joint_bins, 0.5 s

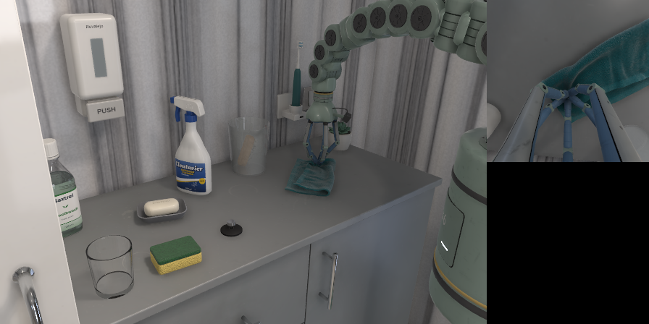R joints 54 27 -3 8 1 23 -52, 422 -461 27, -1 0 -100, 100 8 -1, 2, tips 0 -5 191, 7 -2 191, 4 5 189, -5 7 191, -8 -2 191. Torso joints 249. Camera 354 778 535, 23 -89 -39, -97 -25 0

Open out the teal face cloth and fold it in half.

126 134 128 118 126 135 131 96 128 128 128 128 128 128 128 128 128 128 128 128 128 128 128 128
